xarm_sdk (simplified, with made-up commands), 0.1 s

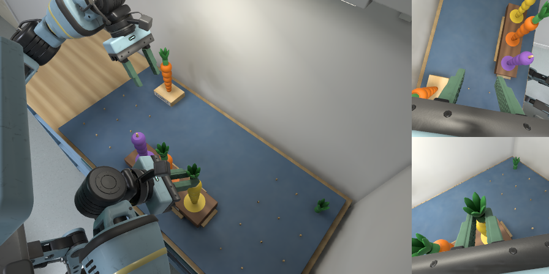R 552 -104 204, 82 2 -58, 1 -100 -1, 16. L 572 202 244, 16 -44 -88, -93 -36 1, 52. Base. Camera 449 -342 774, 27 47 -84, 88 -47 3
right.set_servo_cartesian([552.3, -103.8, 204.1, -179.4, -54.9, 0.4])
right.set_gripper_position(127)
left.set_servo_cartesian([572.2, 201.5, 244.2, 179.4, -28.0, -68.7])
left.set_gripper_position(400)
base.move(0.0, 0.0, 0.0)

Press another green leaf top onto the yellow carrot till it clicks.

right.set_servo_cartesian([552.5, -104.7, 194.1, -179.4, -54.8, 0.3])
right.set_gripper_position(0)
left.set_servo_cartesian([572.4, 201.3, 244.1, 179.3, -28.0, -68.7])
base.move(0.1, -0.2, 0.0)
